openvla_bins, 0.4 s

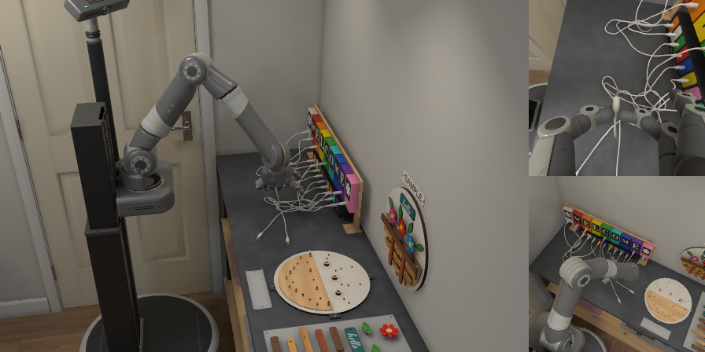R 46 43 2250, 2 41 91, 99 -15 4, 4, tips 0 -16 159, 30 94 176, 0 11 161, -30 95 176. Base. Camera 2144, -1 -86 -50

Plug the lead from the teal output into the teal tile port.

150 114 141 126 206 174 0 128 128 128 128 128 128 128 128 128 128 128 128 128 128 128
